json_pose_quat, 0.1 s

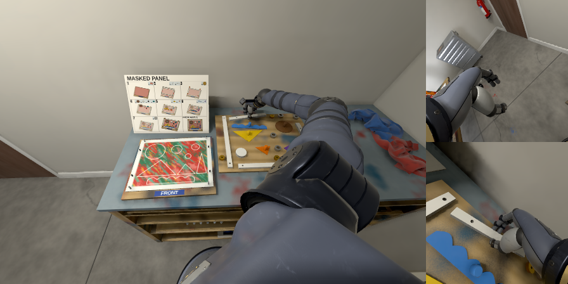R 462 -728 898, 0 0 -100, 82 -58 0, 18, tips 15 30 124, 24 63 126, 6 63 125, -10 41 57, -21 41 52. L 542 403 1183, -7 -3 -100, -85 -52 8, 52, tips 15 -13 124, 24 -80 125, 6 -80 125, -10 -40 66, -21 -40 59. Base. Head -46 49. Camera 104 -56 1497, 46 -47 -75, -72 -70 0
{"right": {"position": [0.462, -0.728, 0.898], "rotation": [0.001, 0.889, 0.459, 0.000], "gripper": 0.018, "thumb": [0.015, 0.030, 0.124], "index": [0.024, 0.063, 0.126], "middle": [0.006, 0.063, 0.125], "ring": [-0.010, 0.041, 0.057], "little": [-0.021, 0.041, 0.052]}, "left": {"position": [0.542, 0.403, 1.183], "rotation": [0.031, 0.872, -0.488, -0.022], "gripper": 0.052, "thumb": [0.015, -0.013, 0.124], "index": [0.024, -0.080, 0.125], "middle": [0.006, -0.080, 0.125], "ring": [-0.010, -0.040, 0.066], "little": [-0.021, -0.040, 0.059]}, "base": [0.000, 0.000, 0.000], "head": [-0.802, 0.855]}

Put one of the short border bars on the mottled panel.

{"right": {"position": [0.462, -0.728, 0.902], "rotation": [0.001, 0.888, 0.459, 0.001], "gripper": 0.003, "thumb": [0.016, 0.039, 0.122], "index": [0.023, 0.058, 0.124], "middle": [0.006, 0.058, 0.124], "ring": [-0.010, 0.042, 0.057]}, "left": {"index": [0.024, -0.081, 0.125], "ring": [-0.010, -0.040, 0.065]}, "head": [-0.800, 0.855]}
